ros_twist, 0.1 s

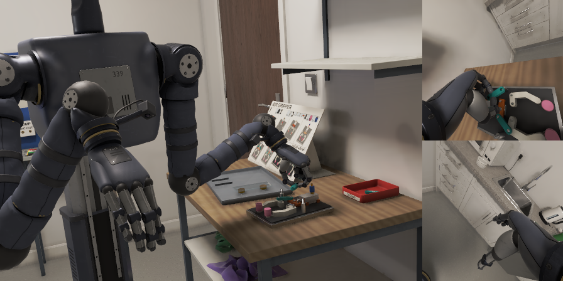R 469 -133 262, 0 0 -100, 100 0 0, 96, tips 15 -12 123, 21 106 124, 4 106 125, -13 107 122, -28 104 102. L 179 539 86, 0 1 -100, -94 -35 -1, 3, tips 18 -33 106, 18 -58 108, 7 -45 63, -10 -43 56, -22 -42 51. Base. Camera 1059 -403 524, -79 57 -20, 60 80 -9

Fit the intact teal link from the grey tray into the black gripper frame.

right_twist: {linear: {x: 0.000, y: 0.000, z: 0.000}, angular: {x: 0.00, y: 0.00, z: 0.00}}
right_gripper: {position: 0.096}
right_thumb: {thumb_x: 0.000, thumb_y: 0.000, thumb_z: 0.000}
right_index: {index_x: 0.000, index_y: 0.000, index_z: 0.000}
right_middle: {middle_x: 0.000, middle_y: 0.000, middle_z: 0.000}
right_ring: {ring_x: 0.000, ring_y: 0.000, ring_z: 0.000}
right_little: {little_x: 0.000, little_y: 0.000, little_z: 0.000}
left_twist: {linear: {x: -0.002, y: 0.001, z: -0.076}, angular: {x: 0.00, y: -0.14, z: 0.07}}
left_gripper: {position: 0.000}
left_thumb: {thumb_x: 0.000, thumb_y: 0.000, thumb_z: 0.000}
left_index: {index_x: 0.000, index_y: 0.000, index_z: 0.000}
left_middle: {middle_x: 0.000, middle_y: 0.000, middle_z: 0.000}
left_ring: {ring_x: 0.000, ring_y: 0.000, ring_z: 0.000}
left_little: {little_x: 0.000, little_y: 0.000, little_z: 0.000}
cmd_vel: {linear: {x: 0.000, y: 0.000}, angular: {z: 0.00}}
